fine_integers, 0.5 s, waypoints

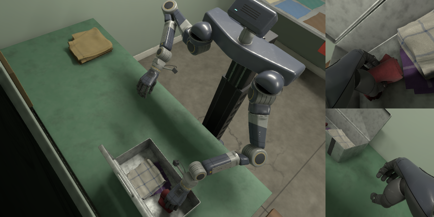R 388 -243 1013, 24 9 -97, 93 26 26, 39, tips 15 20 124, 21 74 125, 4 74 126, -13 74 122, -27 77 109. L 605 255 828, 4 1 -100, -100 -9 -4, 23, tips 15 -29 124, 21 -68 126, 4 -67 125, -13 -62 122, -27 -64 109. Base. Camera 934 405 2041, -43 -41 -80, -77 63 10
38755,-24293,101285,18013,23771,3314,3914,1513,1977,12442,2120,7399,12542,372,7383,12574,-1280,7447,12168,-2746,7659,10911,60540,25536,82764,-22979,20972,-375,2316,1494,-2899,12430,2108,-6764,12564,407,-6666,12493,-1294,-6216,12219,-2694,-6425,10910,0,0,0

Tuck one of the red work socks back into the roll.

38764,-24283,101286,18010,23768,3309,3887,1508,1956,12442,2117,7406,12540,378,7303,12568,-1275,7370,12165,-2734,7626,10909,60964,25569,84522,-22943,20924,-464,2099,1437,-3040,12399,2109,-6602,12532,408,-6609,12480,-1287,-6136,12199,-2794,-6325,10910,-1,8,-3
